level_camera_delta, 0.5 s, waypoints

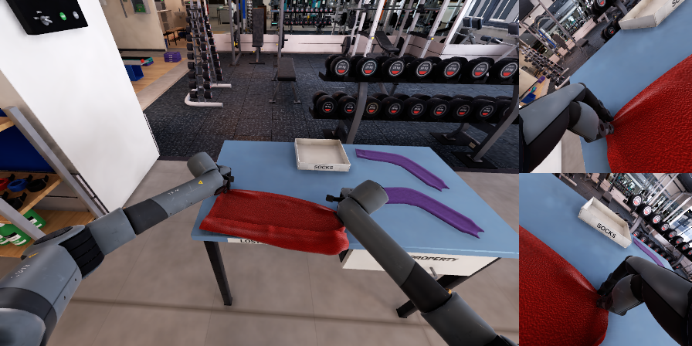R 295 585 466, -1 100 1, 30 -1 95, 1, tips 16 34 125, 24 51 125, 6 52 125, -13 47 121. L -135 585 583, 1 100 0, -20 1 -98, 0, tips 16 -35 124, 24 -51 125, 6 -52 124, -13 -47 121. Base. Camera 1404, 0 65 76, 100 0 0

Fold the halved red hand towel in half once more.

R501474508499500500499t506540480i498477489m500488494r500501500 L498475505499500500500t506461480i498523489m500511494r499499500 B500500500
